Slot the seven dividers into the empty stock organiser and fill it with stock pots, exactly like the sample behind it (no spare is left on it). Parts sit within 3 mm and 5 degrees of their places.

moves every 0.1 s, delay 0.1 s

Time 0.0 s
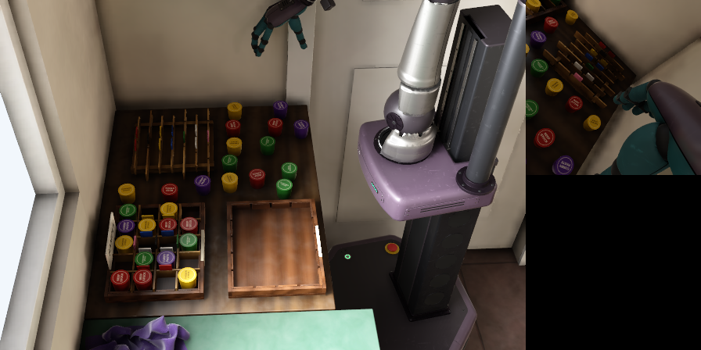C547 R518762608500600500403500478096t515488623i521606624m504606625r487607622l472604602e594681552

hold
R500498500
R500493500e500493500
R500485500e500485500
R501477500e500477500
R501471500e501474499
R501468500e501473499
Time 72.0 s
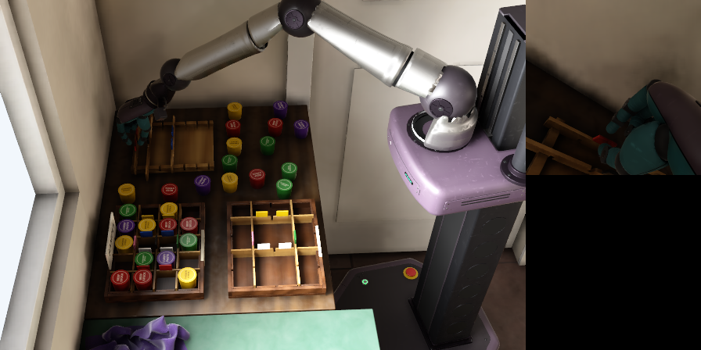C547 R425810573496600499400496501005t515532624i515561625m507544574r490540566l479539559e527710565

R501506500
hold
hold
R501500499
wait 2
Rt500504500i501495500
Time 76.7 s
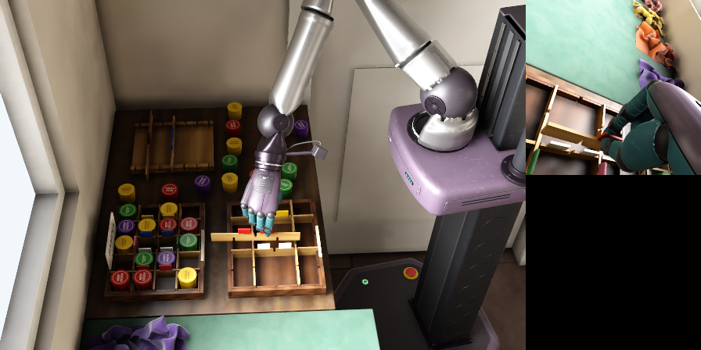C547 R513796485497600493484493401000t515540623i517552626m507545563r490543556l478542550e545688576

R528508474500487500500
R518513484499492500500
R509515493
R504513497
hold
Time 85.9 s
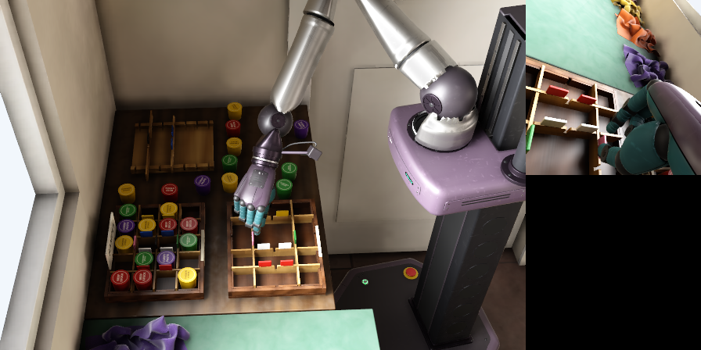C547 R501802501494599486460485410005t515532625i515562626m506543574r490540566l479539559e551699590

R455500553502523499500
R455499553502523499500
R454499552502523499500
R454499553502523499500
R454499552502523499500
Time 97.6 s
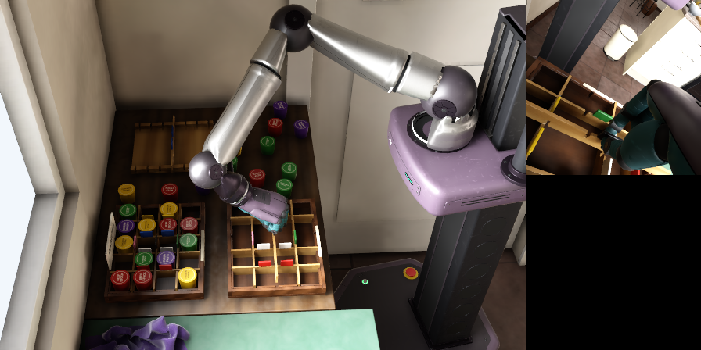C547 R513804496511599501599489495000t515541624i516553625m506545563r490542556l478542551e523713557

R502510501
R502509500
R501508500
R501505500
R501503500
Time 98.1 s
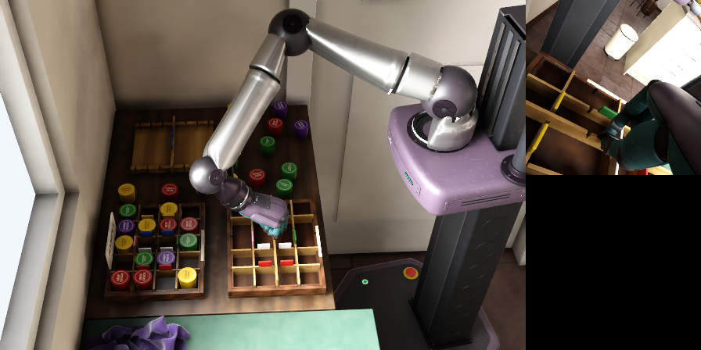C547 R513807496511599501599489495000t515541624i516553625m506545563r490542556l478542551e522715556

R501503500
R501503500
hold
hold
hold
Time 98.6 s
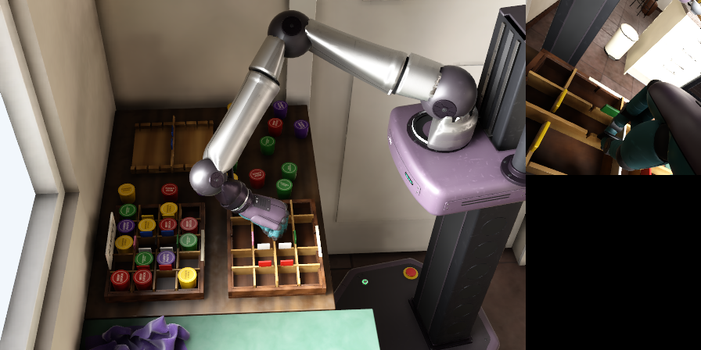C547 R513808496511599501599489495000t515541624i516553625m506545563r490542556l478542551e522716556

R501503500
R501505500
R501507500
R501507499
R501507499501500501500
R500505499
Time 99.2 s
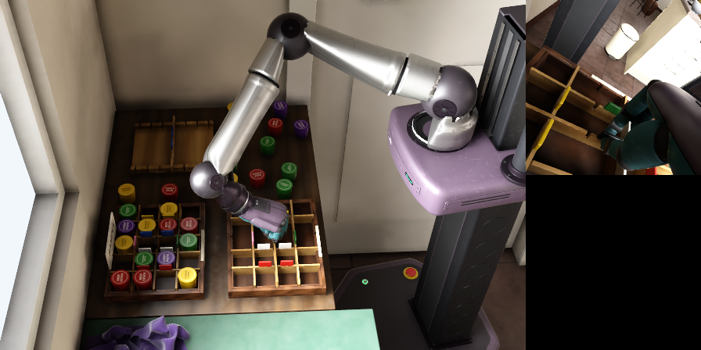C547 R513811496511599501599489495000t515541624i516553625m506545563r490542556l478542551e521718556

hold
R501501500500500500500
hold
hold
Rt502511496i502488495
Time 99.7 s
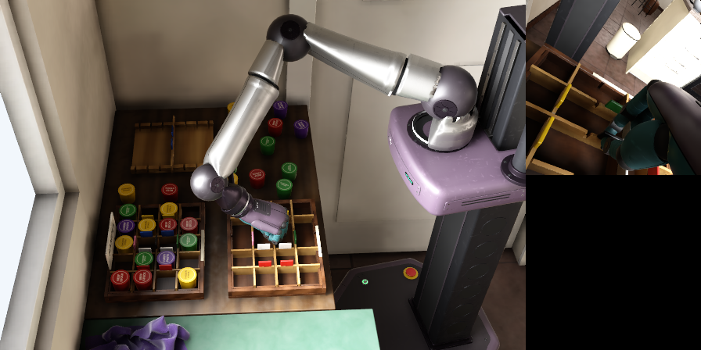C547 R513811496511599502599489496000t515541624i516553625m506545563r490542556l478542551e521718555

Rt500501500i500500501
Rt500498500i500502500
Rt500496500i500504500
Rt500493500i499506499m500500502r500499502l500499501
Rt500493500i499507499m500497504r500497503l501497503
Rt500496500i499504500m500499507r500499506l501498505
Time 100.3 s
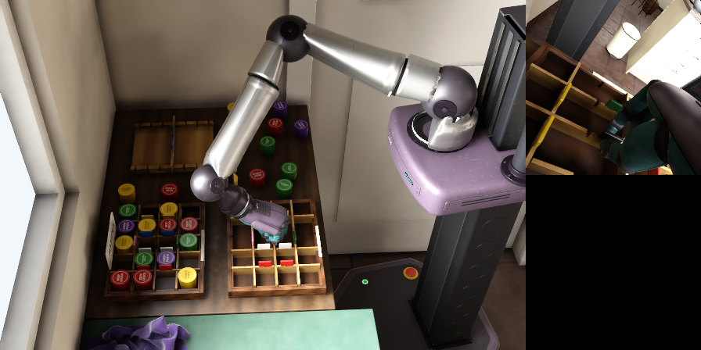C547 R513812496511599502599489496002t515535624i516559625m506545564r490541557l478541551e521718555

Rm500500504r500499504
R500495501m500500503r500500504
R500488501m500500502l500501503
R500479501m500500502r500500502
R500473502500502500500m500500502r500500502l500500503
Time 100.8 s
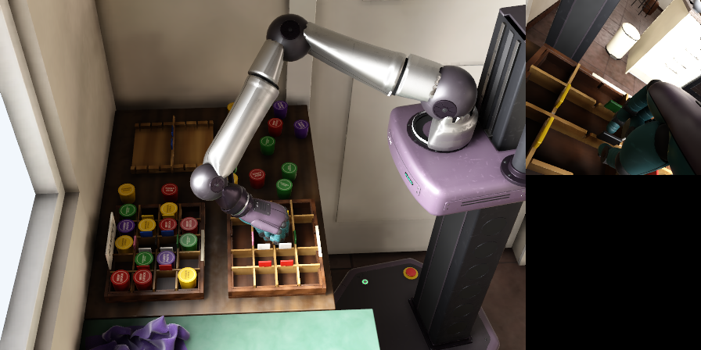C547 R513808496511599502599490495005t515532624i515562625m507543571r490540563l479540557e522716556

R497476505500506500500m500500502r500500502
R493484511500511500500m500500502r500500502
R488493516500517500500m500500502
R485497519500521500500m500501502e510502526
R484499521500523501500
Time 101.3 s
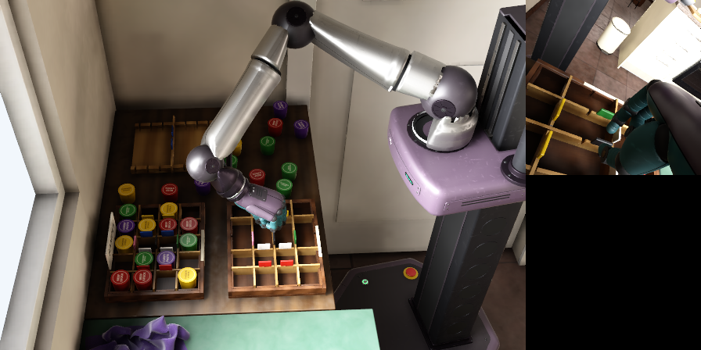C547 R510802500511599500598490482005t515532624i515562625m507543573r490540566l479539559e525712562

R484499522500524501500
R483499522500524501500
R483500522500524501500
R483500522500524500500
R484500522500525500500
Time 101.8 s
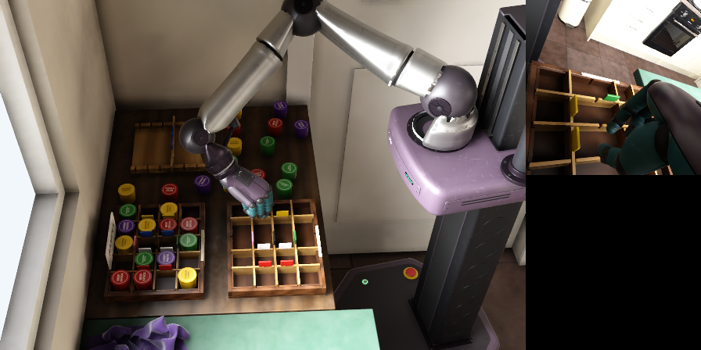C547 R502802509509600497584490446006t515532624i515561625m507544574r490540566l479539559e530712573

R483500522500525501500
R483500522500525501500
R483499522500524501500
R484499522500524501500
R484499521500524501500
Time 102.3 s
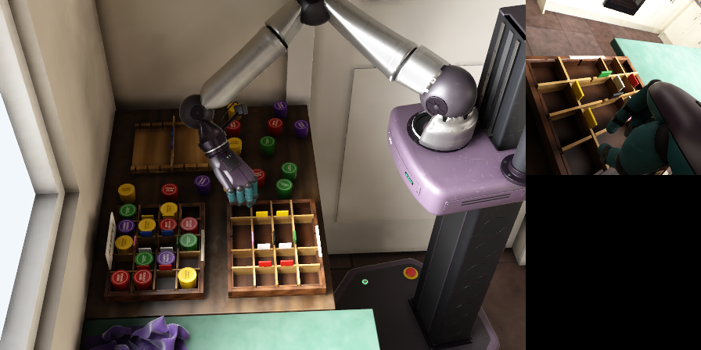C547 R495802518507600494562491422006t515532624i515561625m507544574r490540566l479539559e537711582

R484500521500524501500
R483500521501524500500
R483500521501525500500
R484499521501525500500
R484499522500525501500
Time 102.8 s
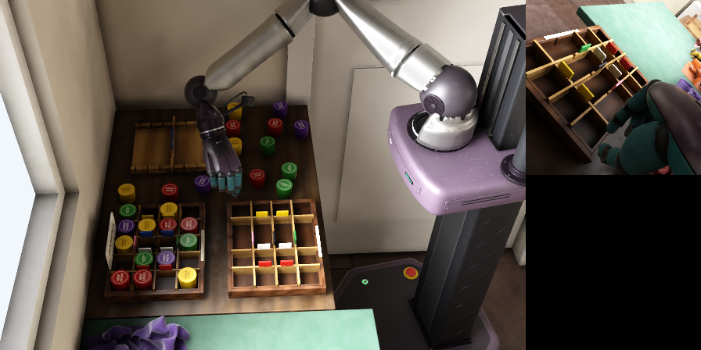C547 R487802527505600493531492405006t515532624i515561625m507544574r490540566l479539559e543710588

R484499521500524501500
R483500521500524501500e514499513
R483500521501524501500e513498511
R484499521501524501500
R484499521501524501500
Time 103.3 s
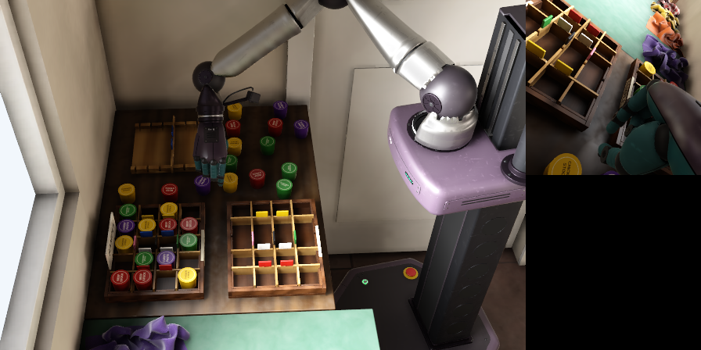C547 R479803537501600493492493401006t515532624i515561625m507544574r490540566l479539559e549709593

R484499521501525500500
R484500521500525500500
R484500520501525500500
R483499521501524501500
R483499520501524501500
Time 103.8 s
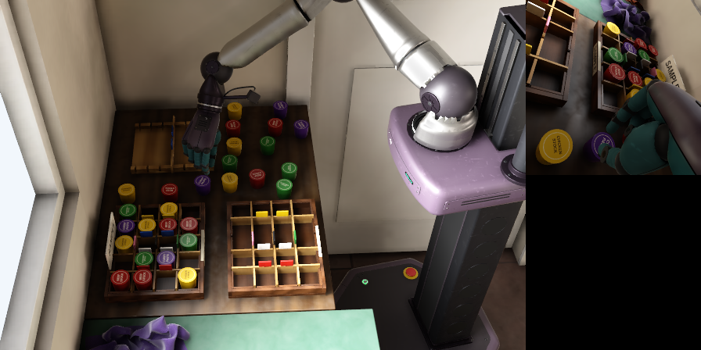C547 R472803545499600493461494408006t515532624i515561625m507544574r490540566l479539559e553705595

R483499521501524501500
R484499520501524500500
R484499521501525500500
R483499520500525500500
R483499520501524500500
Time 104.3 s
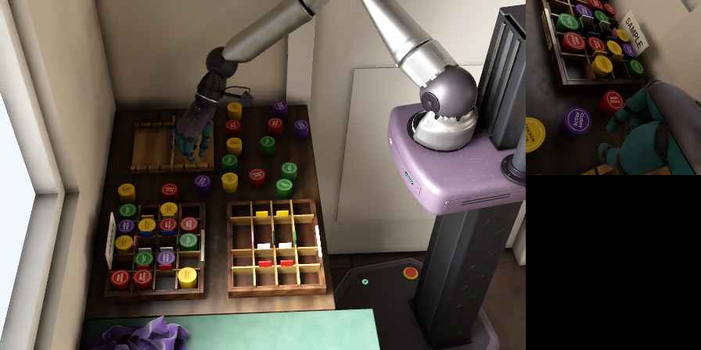C547 R465803554498600495431495428006t515532624i515561625m507544574r490540566l479539559e553701593

R483499520501524501500
R484499520501524501500
R484499521501525500500
R483498521501524500500
R483499521501524500500
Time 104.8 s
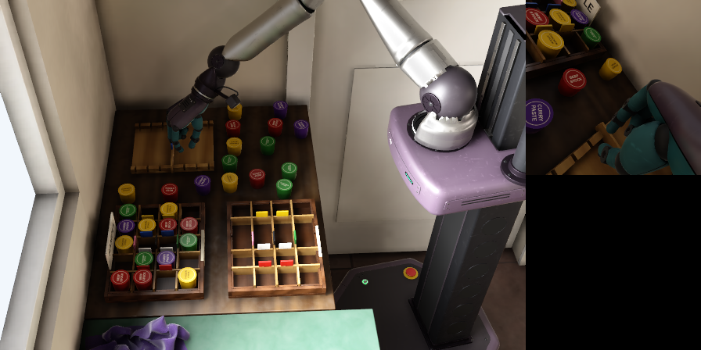C547 R457803563496600497410495457006t515532624i515561625m507544574r490540566l479539559e550696587

R483498520501524500500
R483499520501525500500
R484500519501523500500
R486505517501521500500
R490509513501516500500
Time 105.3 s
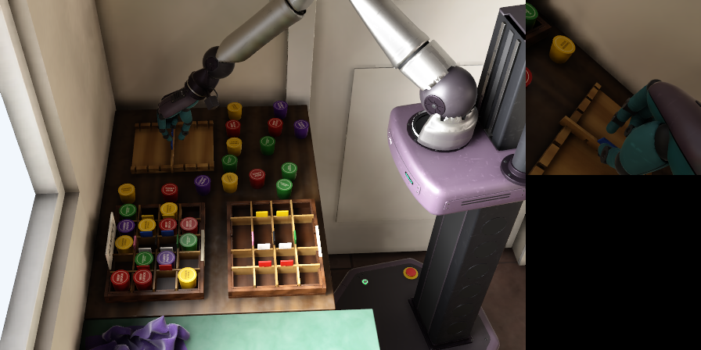C547 R450803572496600498401496490006t515532624i515561625m507544574r490540566l479539559e542691576

R494512508
R498511503
R500507501
R501503500500501501500
hold
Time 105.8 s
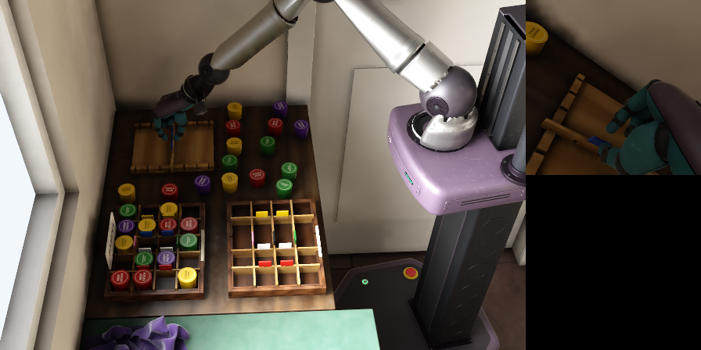C547 R448807575496600499400496501006t515532624i515561625m507544574r490540566l479539559e539693573

hold
R501499499
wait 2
R501499499
R501498498
hold
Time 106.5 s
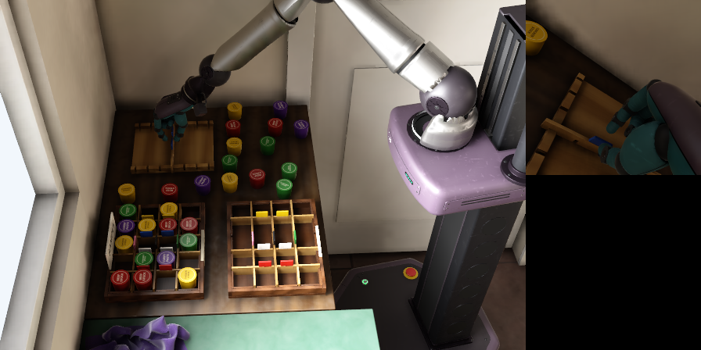C547 R448808574496600499400496501006t515532624i515561625m507544574r490540566l479539559e539693573

hold
hold
R501503500
R501507500
R501510500
R501510500
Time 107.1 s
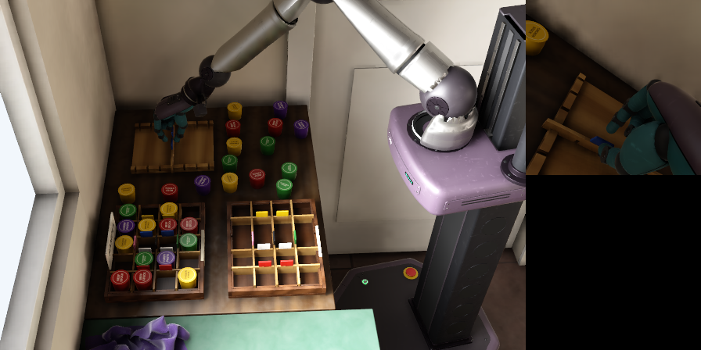C547 R448809574496600499400496501006t515532624i515561625m507544574r490540566l479539559e538695573

R501509500
R502507500
hold
R501501499
R501500499
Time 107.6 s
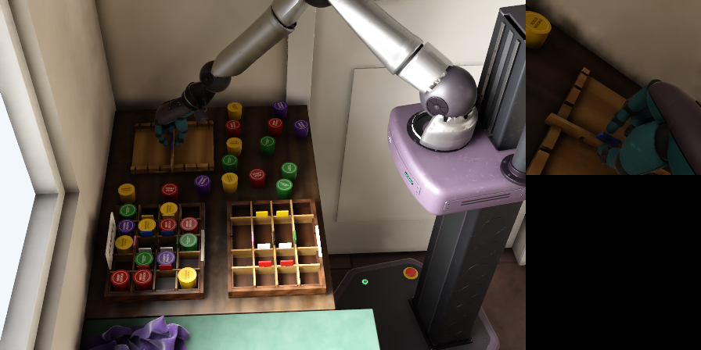C547 R448812574496600499400496501006t515532624i515561625m507544574r490540566l479539559e538697574

hold
hold
Rt500504500i501495500
hold
Ri501495500
Rt500503500i500495500
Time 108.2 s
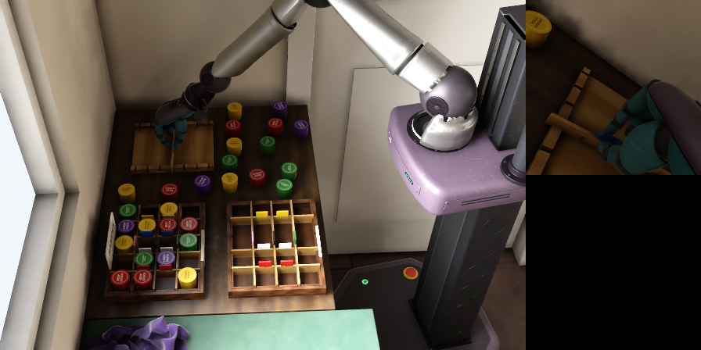C547 R448813574496600499400496501000t515536624i516556626m507544574r490540566l479539559e538697574

Rt500503500i500495500
Rt500503501i501495500
Rt500501500i501497499
R501497500t501508497i502490496m500500499r500501499l500500499
R501494500t502517493i503482492m500500497r500500497l500500497
